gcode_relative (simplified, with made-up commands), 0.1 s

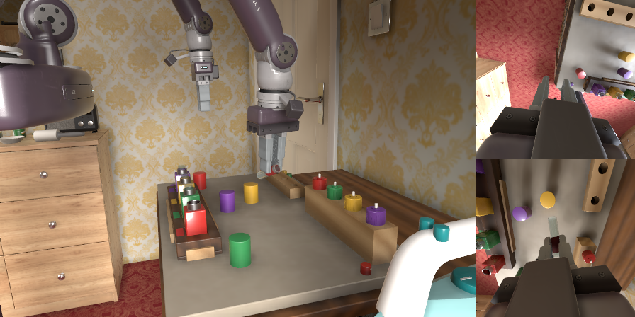R 490 -16 122, -2 11 -99, 97 25 0, 17. L 409 321 228, 1 1 -100, -1 -100 -1, 27. Base. Camera 262 -658 291, 23 95 -22, 97 -25 -4

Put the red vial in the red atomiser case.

T1 G91 G1 X-1.2 Y-0.7 Z0.0 A-2.6 B-1.2 C8.0 S0.5
